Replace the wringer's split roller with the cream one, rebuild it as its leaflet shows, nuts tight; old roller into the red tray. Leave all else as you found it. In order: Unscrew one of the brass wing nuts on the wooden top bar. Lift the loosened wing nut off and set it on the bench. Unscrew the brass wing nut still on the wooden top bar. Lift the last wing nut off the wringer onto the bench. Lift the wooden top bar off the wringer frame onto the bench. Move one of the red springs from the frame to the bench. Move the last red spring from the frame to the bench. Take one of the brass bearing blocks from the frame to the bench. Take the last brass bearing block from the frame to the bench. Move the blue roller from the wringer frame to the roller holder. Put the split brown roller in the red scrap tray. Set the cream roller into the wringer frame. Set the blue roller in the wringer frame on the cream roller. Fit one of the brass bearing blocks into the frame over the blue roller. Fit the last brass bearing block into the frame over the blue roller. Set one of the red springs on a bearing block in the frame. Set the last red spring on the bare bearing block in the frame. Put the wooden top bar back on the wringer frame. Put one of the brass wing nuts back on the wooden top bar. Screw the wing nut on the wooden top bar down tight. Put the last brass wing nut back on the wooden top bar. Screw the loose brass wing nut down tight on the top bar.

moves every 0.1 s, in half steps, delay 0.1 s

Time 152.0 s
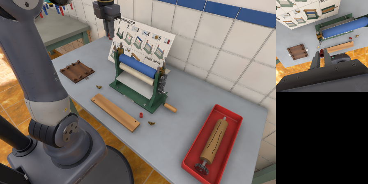C547 R471568409500600500578500437015e441511330

R531504536
R517524518
R506550506
R503568499
R501564498
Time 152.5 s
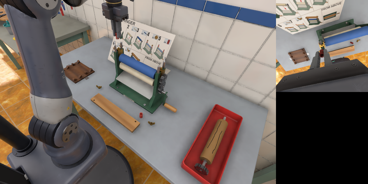C547 R475578415500600500578500437015e444513336

R501544498
R499522497
hold
hold
hold
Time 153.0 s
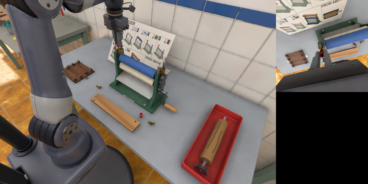C547 R475584414500600500578500437015e445513337

hold
R501500498
R503504499
R503508499
R501508498
R499508497
R499508497
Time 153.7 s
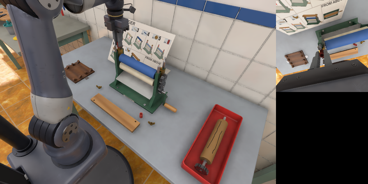C547 R476586415500600500578500437015e445513337

R501510498
R501508498
R501504498
hold
hold
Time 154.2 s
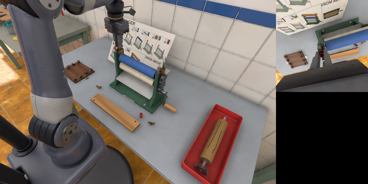C547 R476588415500600500578500437015e445514337

R498502499500500500519
hold
hold
R501498498
hold
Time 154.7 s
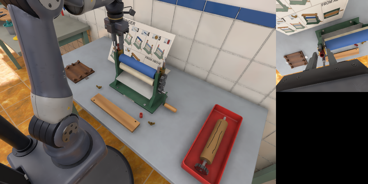C547 R475588415500600500578500437034e445514338

hold
R501488498
R499472497
R499448497
R499428497
R503430492
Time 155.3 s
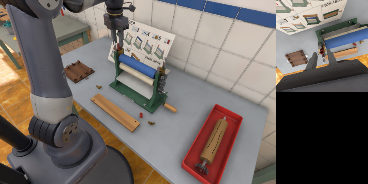C547 R475580415500600500578500437034e444513336

R508452481
R518478462
R528494440
R535502422
R540508411
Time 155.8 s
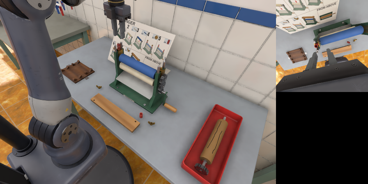C547 R480571405500600500578500437034e443511327

R542516405
R542522405
R541530407
R541538410
R539546413
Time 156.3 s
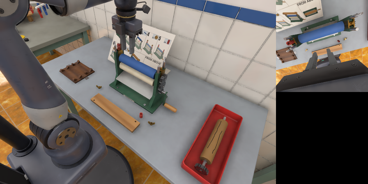C547 R491578380500600500578501437034e438509314

R537554419
R533564426
R531574432
R527582441
R522590452
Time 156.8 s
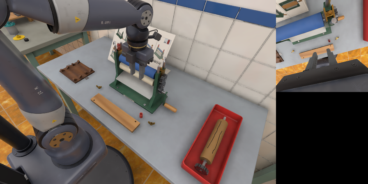C547 R501595360500600500577501437034e437509312

R518596462
R513598470
R510596478
R507592486
R503578492
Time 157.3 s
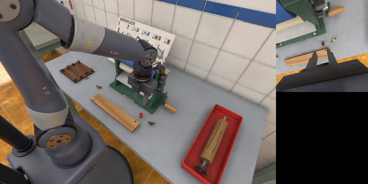C547 R505621351500600500577500437034e449510319

R501558496
R499536497
R500514500
hold
hold
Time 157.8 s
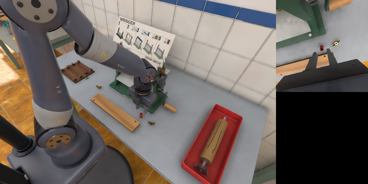C547 R505633350500600500577500437034e455512322

hold
R500514500
R500532500
R500542500
R500542500
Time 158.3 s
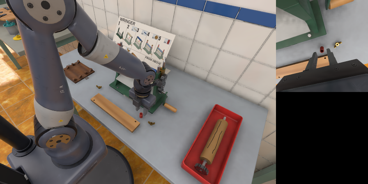C547 R505638350500600500577500437034e460514324

R500532500
R498522499
R498512499
hold
hold
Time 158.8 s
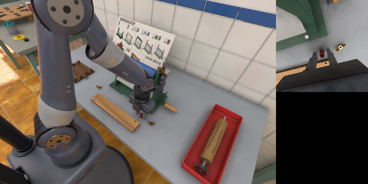C547 R505644351500600500577500437034e464515327

hold
R500498500500500500466
hold
hold
hold
hold
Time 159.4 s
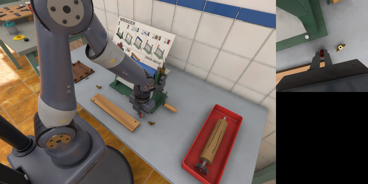C547 R505644351500600500577500437015e464515327

hold
R501490498
R501472498
R500450500
R500430500
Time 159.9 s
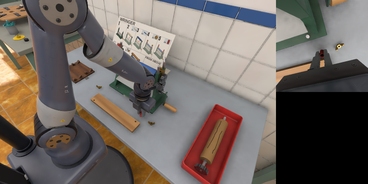C547 R505638351500600500577500437015e459513324

R502416501
R503404502
R504400505
R506398506
R508398510
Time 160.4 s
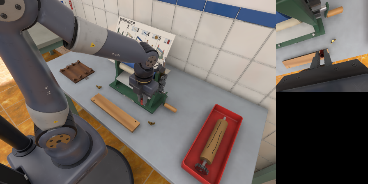C547 R506612352500600500577500437015e443509316

R513396513
R515398517
R519402522
R524404528
R531410536
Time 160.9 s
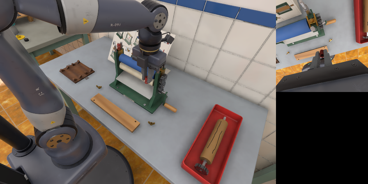C547 R510584357500600500577500437015e440509314

R539418543
R545434552
R547454556
R547472556
R539492543
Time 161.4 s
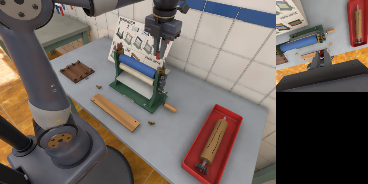C547 R521568370500600500578500437015e452511323

R523512527
R509536511
R503562502
R501566498
R500554500
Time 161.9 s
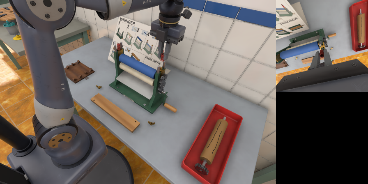C547 R525579374500600500578500437015e456513326

R500532500
R498512499
R499502497
hold
hold
R500500500
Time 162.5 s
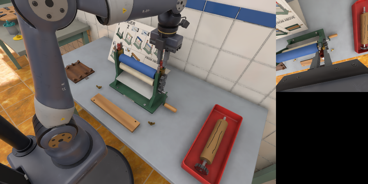C547 R525584374500600500578500437015e457513326

R502502501
R502506501
R501508498
R499508497
R498508499
